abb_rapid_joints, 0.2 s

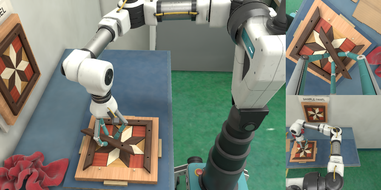R joints 88 12 -90 85 -95 89 -113, 491 94 74, 0 0 -100, 100 10 0, 30, tips 0 -20 199, 21 12 200, -18 10 199. Torso joints 341. Base. Camera 336 621 799, 4 -72 -70, -100 -4 -2
MoveAbsJ [87.6,12.3,-89.7,85.1,-94.9,89.0,-112.8], vmax, fine, tool0;
g_MoveTo 30.5;
Set_thumb [0.0,-20.3,199.1];
Set_index [21.2,12.2,199.8];
Set_middle [-17.8,9.6,198.6];
Set_torso [340.9];
Set_base [0.0,0.0,0.0];

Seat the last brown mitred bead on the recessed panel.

MoveAbsJ [87.5,5.2,-90.2,81.8,-95.1,88.7,-121.4], vmax, fine, tool0;
g_MoveTo 15.8;
Set_thumb [0.0,-17.3,198.8];
Set_index [14.8,7.6,197.8];
Set_middle [-13.9,8.5,197.8];
Set_base [0.1,-0.1,0.0];
